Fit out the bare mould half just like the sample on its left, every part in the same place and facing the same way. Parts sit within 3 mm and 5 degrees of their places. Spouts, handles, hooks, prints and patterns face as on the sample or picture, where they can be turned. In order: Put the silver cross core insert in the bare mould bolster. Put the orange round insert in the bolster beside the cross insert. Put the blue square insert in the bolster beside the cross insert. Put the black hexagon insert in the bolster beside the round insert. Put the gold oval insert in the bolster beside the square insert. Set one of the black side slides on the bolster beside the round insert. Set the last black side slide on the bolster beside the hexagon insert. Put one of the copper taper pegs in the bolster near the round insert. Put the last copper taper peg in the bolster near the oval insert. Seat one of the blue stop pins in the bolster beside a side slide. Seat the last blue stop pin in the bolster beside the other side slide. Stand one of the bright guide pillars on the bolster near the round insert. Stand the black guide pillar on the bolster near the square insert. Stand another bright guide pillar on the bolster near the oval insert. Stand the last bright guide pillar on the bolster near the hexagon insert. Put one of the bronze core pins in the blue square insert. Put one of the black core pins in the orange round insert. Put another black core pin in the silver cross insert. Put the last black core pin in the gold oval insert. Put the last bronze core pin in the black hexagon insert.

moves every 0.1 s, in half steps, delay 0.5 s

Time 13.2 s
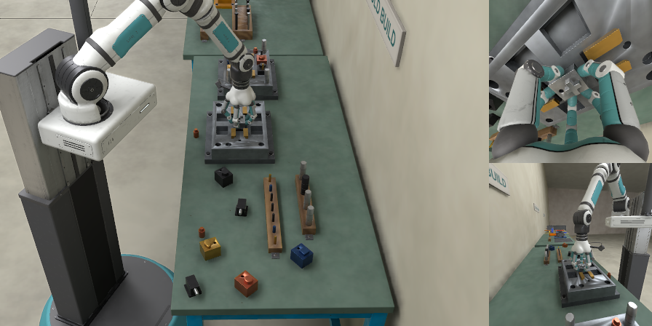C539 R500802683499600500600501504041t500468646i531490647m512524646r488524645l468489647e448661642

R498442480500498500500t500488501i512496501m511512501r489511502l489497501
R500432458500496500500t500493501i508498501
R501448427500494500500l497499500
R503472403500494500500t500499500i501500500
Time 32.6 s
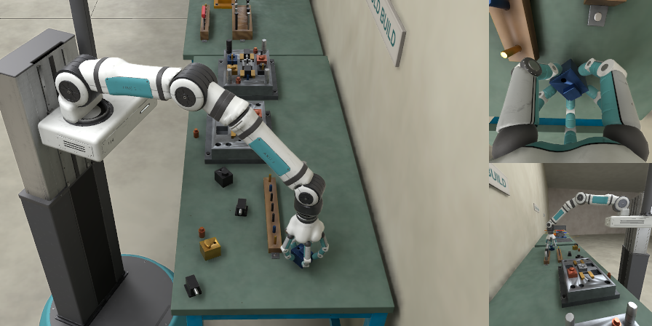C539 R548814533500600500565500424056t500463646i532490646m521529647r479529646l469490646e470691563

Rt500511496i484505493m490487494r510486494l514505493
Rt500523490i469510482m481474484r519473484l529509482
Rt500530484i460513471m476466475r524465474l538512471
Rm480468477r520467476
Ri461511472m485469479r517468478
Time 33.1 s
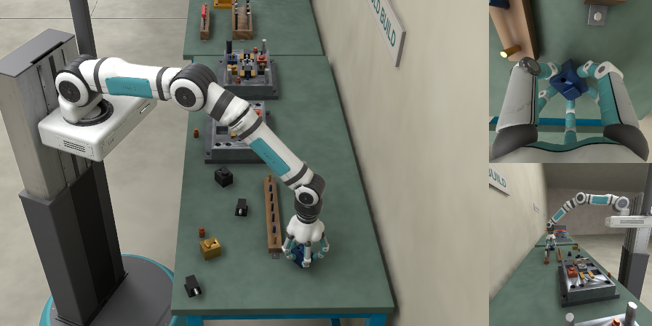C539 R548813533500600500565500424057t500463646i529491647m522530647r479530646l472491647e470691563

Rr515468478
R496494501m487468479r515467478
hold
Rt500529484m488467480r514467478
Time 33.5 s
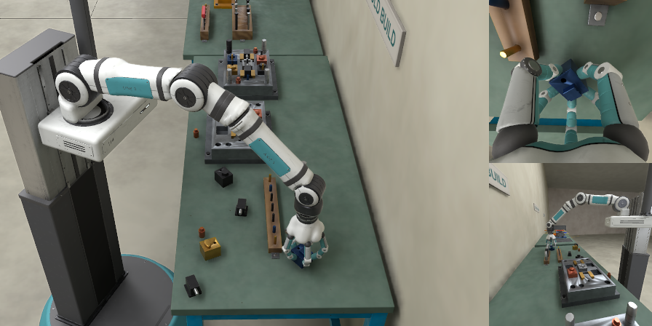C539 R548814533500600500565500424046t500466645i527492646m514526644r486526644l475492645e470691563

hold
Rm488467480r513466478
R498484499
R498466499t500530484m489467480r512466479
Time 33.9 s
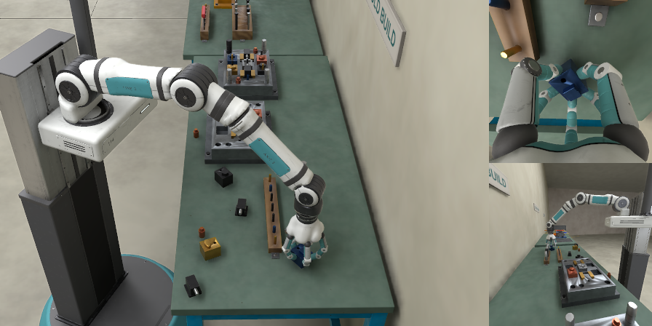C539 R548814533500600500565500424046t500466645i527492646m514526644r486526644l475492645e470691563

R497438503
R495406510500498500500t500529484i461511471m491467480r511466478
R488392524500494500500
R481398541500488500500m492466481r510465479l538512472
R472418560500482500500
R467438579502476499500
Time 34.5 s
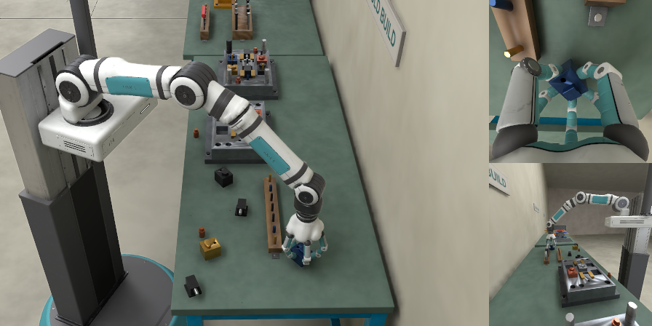C539 R548810533500600500565500424046t500466645i527492646m514526644r486526644l475492645e469686564

R460460591502470499500t500530484i461512471m493467482r508465480
R456480598501464502500
R456492598501460502500
R458494598500458500500m494466482r507465480l538513471
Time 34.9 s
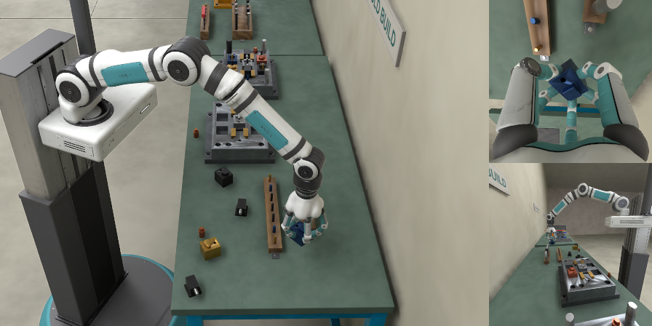C539 R545790540500600499570499428046t500465645i527491646m515525644r485525644l475492645e464667570

R456494598500454500500
R455494601501452502500i461512470m495466482r506465480
R457494600502450501500
R458492598502448499500m496466482r505465480
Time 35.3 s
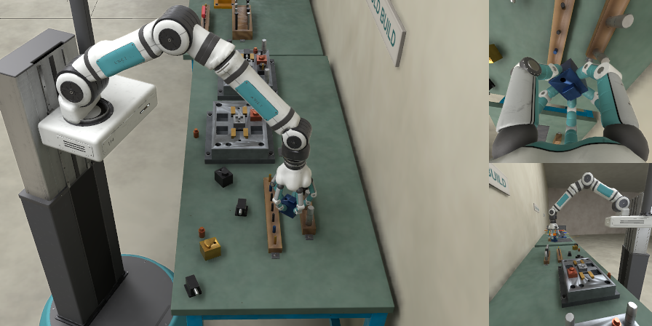C539 R537784560500600499585499447046t500465646i527491646m515525644r485525644l475491645e459655580

R456492598500448500500
R456492598501446502500m497466482
R456494598502446501500
R456494598502444501500m498466482r504464480l538514470
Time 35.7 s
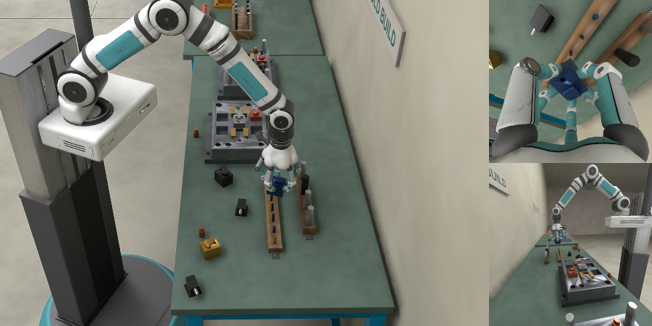C539 R528784582500600499598500479046t500465646i527491646m515525644r485525644l475492645e455648590

R456494598500444500500
R457492600500446500500i460513470m499465483r503464481
R457494600501446502500
R456494598502446501500
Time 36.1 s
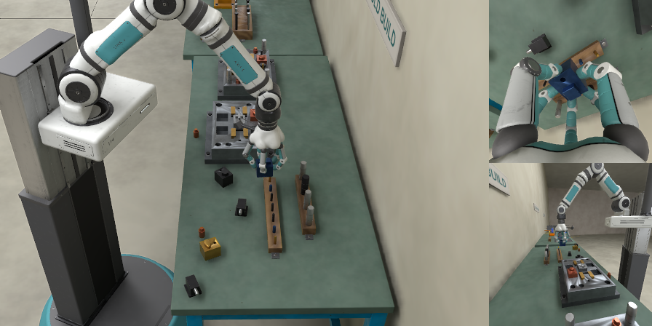C539 R519784604500600500598500520046t500465646i527491646m515525644r485525644l475492645e451644601

R456494598502446499500t500531483i460513469m500465483r501464481
R456492598502448499500
R457492600500450500500
R458492600500454500500
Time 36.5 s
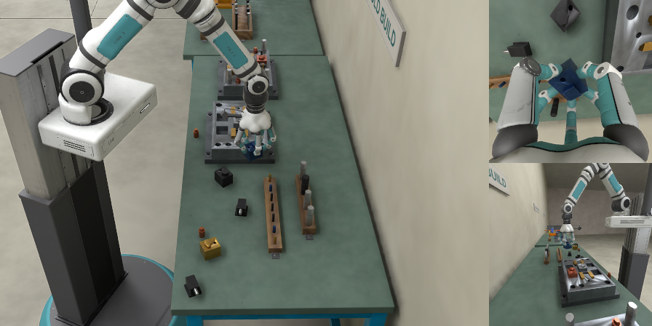C539 R510784626500600499582500558046t500465646i527491646m516525644r485525644l475492645e446642611

R458494598500456500500
R456494598502458501500
R456494598502460501500
R456492598500464500500i460512469m501465483r501464481l539513470
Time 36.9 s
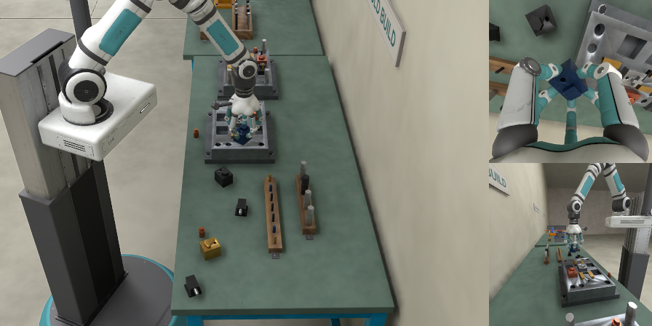C539 R501784648500600500552500585046t500465646i527491646m516525645r485525645l475492645e442642622

R459500593500468500500
R461510588502474499500
R469522565502482499500
R483530534500490500500
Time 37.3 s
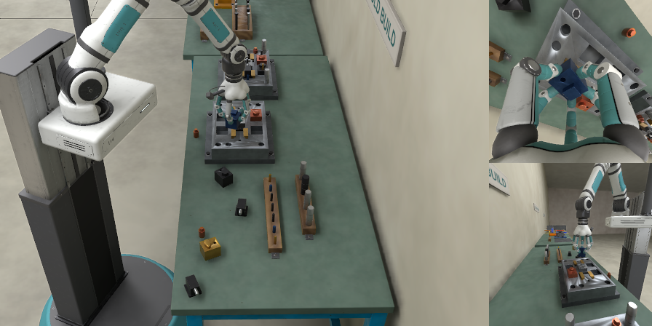C539 R492784670500600500522500598046t500465646i527491646m516525645r485525645l475492645e438644632

R494524508
R499508498
R499496498
hold
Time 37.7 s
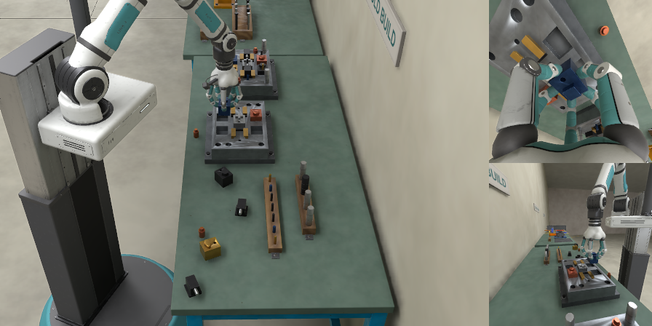C539 R483787690500600500499500600046t500465646i527491646m516525645r485525645l475491645e435648642

hold
Rm501466484r501464482
hold
R499494496
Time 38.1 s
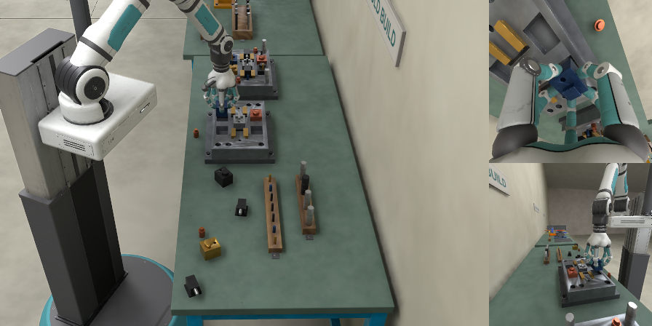C539 R482792693500600500496500600046t500465646i527491646m516525645r485525645l475491645e436651645

hold
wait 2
R499500502i459511468r501465482l539512469
R499506504501500502500
R499508502
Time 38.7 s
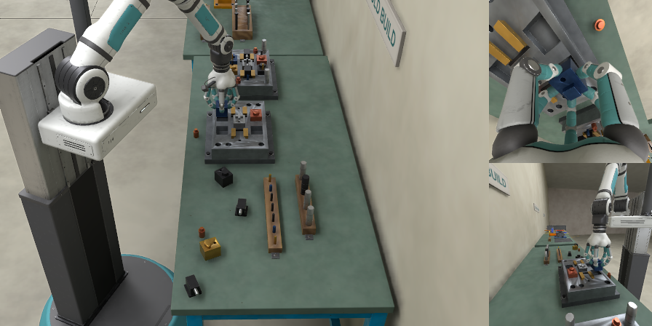C539 R482792693500600500497500600046t500465646i527491646m516525645r485525645l475491645e436651645

R500508500i460511469m502467484
R498508499
R497508497
R498504499
R498504499
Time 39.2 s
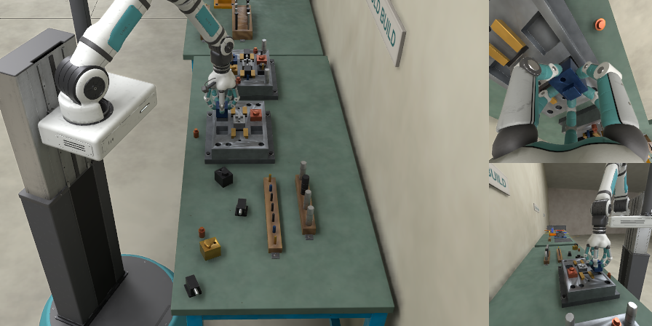C539 R483794694499600500497500600046t500465646i526491646m516525645r485525645l475491645e437653646

hold
hold
hold
hold
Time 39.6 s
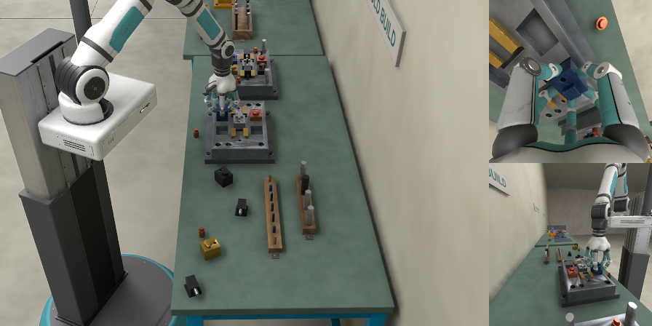C539 R483797694499600500497500600046t500465646i527491646m516525645r485525645l475491645e438655647

R497506497
R497516497
R497522497
R497520497i459511468m502467485r500466483l540511470
R497510497
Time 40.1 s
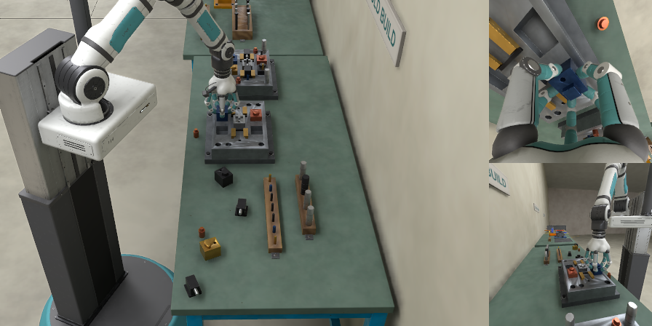C539 R483798694499600500497500600046t500465646i527491646m516525645r485525645l475491645e439655647

Ri460510470m502468485l537509474
R497504497
hold
R497508497t500525488i467508479m499475490r502473488l530508482
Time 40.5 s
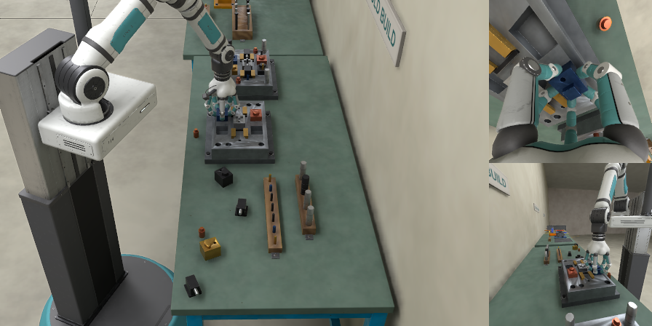C539 R483802694499600500497500600046t500465646i527491646m516525645r485525645l475491645e440658648

R497504497t500509497i488503495m499493498r502492497l511503495
R498498499t500499500i500500501m501500500r499500500l500500501
Ri501500500m501500500r499500500l499500500
Rm501500500r499500500
Rt500500499m501500500r499500500l500500499
R497496497t500498500i501499500m503502500r497502500l498499500
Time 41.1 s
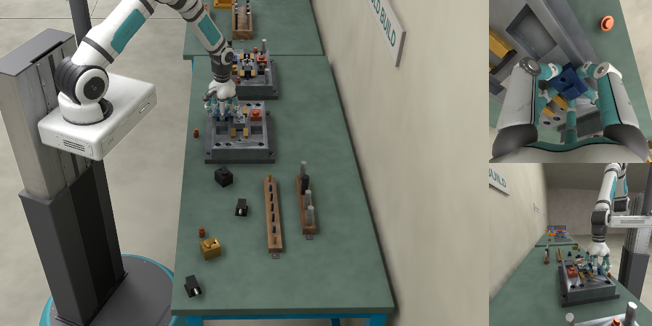C539 R483802694500600500496500600047t500465646i527491646m516525645r485525645l475491645e440658649

R497480497t500493500i508497499m507507500r492507500l491497500
R498460494500498500500t500489501i516495500m511511501r488511501l482494500
R500440477500496500500t500492500i513496500m508509501r491509501
R500432452500494500500t500497500l491498500
R502448422500486500500t500501500i503500500
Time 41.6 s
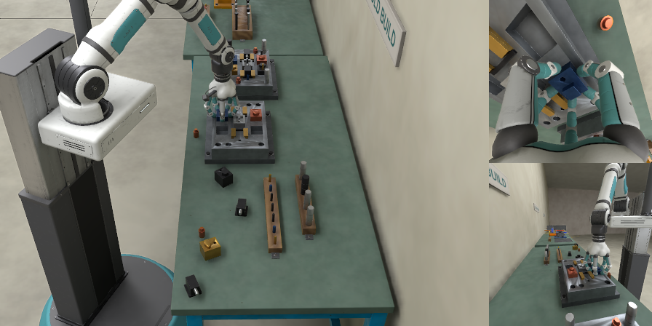C539 R483802694499600500497500600051t500462646i529490646m516527645r484527645l473491646e440658648

R504474399500478500500l500500501
R505490388500474500500
R505496388500472500500
R503498389500468500500
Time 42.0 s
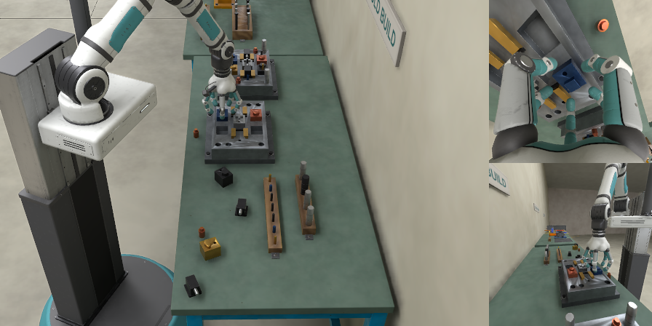C539 R483793691499600500495500600076t500452646i542486646m526537646r473537646l457485646e437649642

R502498387499468498500
R502498387499468498500
R503500389498470499500
R503508389498472501500
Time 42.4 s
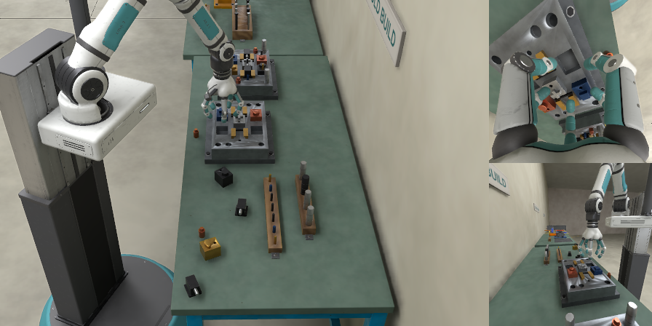C539 R484787669499600501478499598077t500453646i544486646m527538646r473538646l456485647e437641630

R502520393498476501500
R502544414499482498500
R500566437499488498500
R498564465
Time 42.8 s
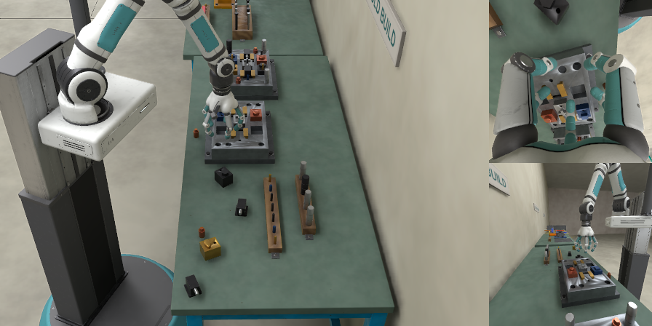C539 R485787645500600501456499590077t500453646i544486646m527538646r473538646l456485647e438637618

R499546488
R497524497
hold
hold
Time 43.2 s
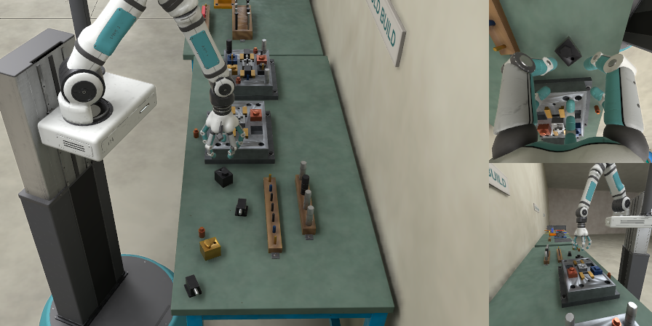C539 R486795624500600501442499581077t500453646i544486646m527538646r473538646l456485647e446641611

hold
R500516500t500501501i499500501m500499501r500499501l502501500
R500532500500498500500t500504501i496501501m498497501r502497501l505502500
R498538499t500505500i495501500m498496500
